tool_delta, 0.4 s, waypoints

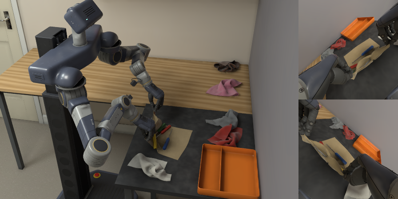R -24 1038 1304, 0 100 9, 100 0 -4, 0, tips 16 37 125, 22 49 125, 8 48 126, -13 47 122, -28 49 109. L 18 1013 1498, -3 100 -7, -91 0 42, 0, tips 16 -43 124, 24 -51 126, 4 -46 124, -13 -47 122, -27 -49 109. Base. Camera 1129, -1 54 84, 100 1 0

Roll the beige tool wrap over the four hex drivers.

R501481501500500497500t504537481i496480490m497490494r500501500l500500500 L502520513499500507500t501479490i496515494m501504498r500500500 B500500500
